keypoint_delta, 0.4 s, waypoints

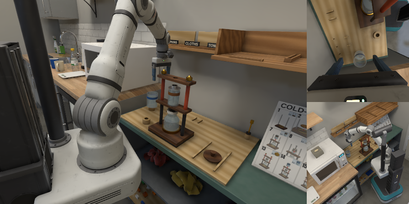R 56 258 976, 1 100 -1, -82 0 -57, 92. Base. Camera 520, 1 40 92, 100 -4 0

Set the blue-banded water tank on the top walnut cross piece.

R453597560494500507502499496 B500500500
